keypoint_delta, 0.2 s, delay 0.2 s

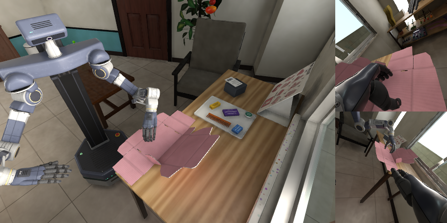R -548 749 337, 19 98 6, 93 -20 31, 30, tips 56 104 74, 27 143 96, 4 153 101, -18 145 98, -40 123 85. L -129 779 607, -1 99 -17, 12 17 98, 66, tips 15 -6 124, 21 -87 126, 4 -87 125, -12 -88 122, -27 -90 109. Base. Camera 1621, -2 70 71, 100 2 0

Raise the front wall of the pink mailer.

R500500500504499501496501499i500500500r500500500 L578515488506491540496516530t500500500i499500499m500499500r500500500l500500500 B500500500
